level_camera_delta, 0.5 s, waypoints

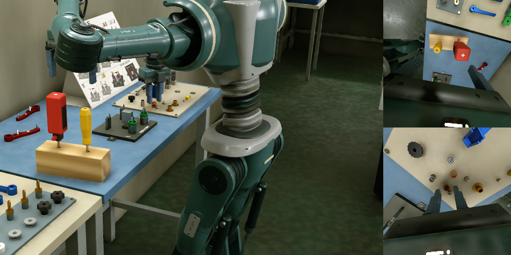R -106 701 1910, 0 100 0, 79 0 62, 30. L -292 460 1408, 0 100 0, -93 0 37, 110. Base. Camera 734, 2 39 92, 100 -4 0

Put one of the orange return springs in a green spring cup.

R499514500499499500500 L500500500 B500500500
